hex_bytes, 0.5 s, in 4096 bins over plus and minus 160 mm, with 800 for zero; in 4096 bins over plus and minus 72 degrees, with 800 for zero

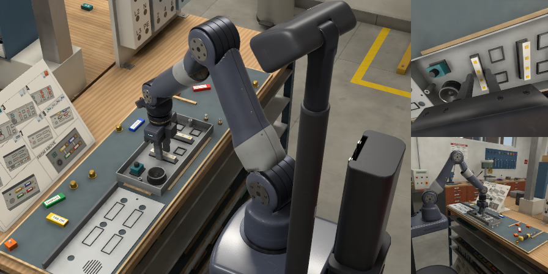R -145 1252 1431, 0 100 0, 47 0 88, 31. Base. Camera 1293, -1 64 77, 100 2 0

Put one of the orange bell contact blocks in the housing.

8177CC739800800800A5C800800800
